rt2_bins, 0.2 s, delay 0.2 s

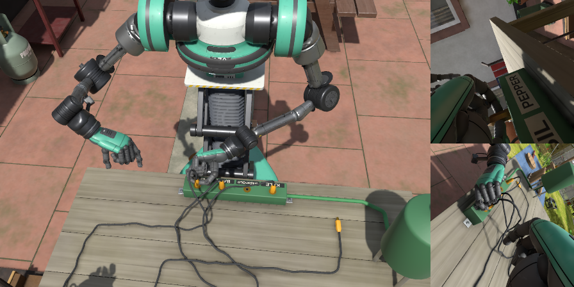R 478 -258 179, 28 7 -96, -11 99 4, 54, tips 15 0 124, 15 94 125, 6 44 74, -10 40 66, -21 39 60. L 460 -53 60, 90 -24 -35, 25 97 -2, 0, tips 15 -38 105, 18 -62 108, 7 -45 63, -10 -43 56, -22 -42 51. Base. Camera 1066 112 1035, -62 -10 -78, -11 99 -4

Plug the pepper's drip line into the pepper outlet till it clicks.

0 128 128 128 128 128 128 109 128 128 128 128 128 128 128 128 128 128 128 128 128 128 128 127 125 134 128 128 128 255 128 128 128 128 128 128 128 128 128 128 128 128 128 128 128 128 128 128
